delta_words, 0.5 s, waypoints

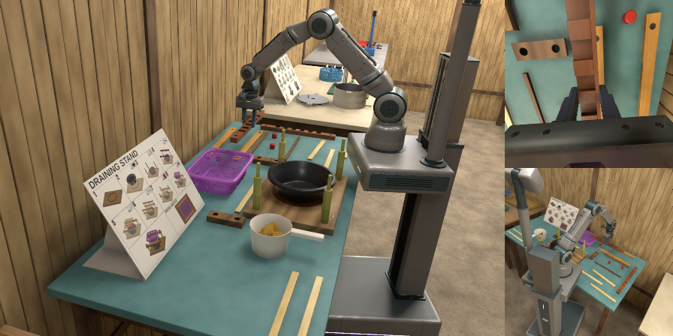R 11 625 1753, -1 100 1, -95 -1 31, 30. Base. Camera 771, 2 43 90, 100 -4 0

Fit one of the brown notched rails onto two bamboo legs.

R right 47 up 67 near 193 tipaway 0 close 29 B500500500
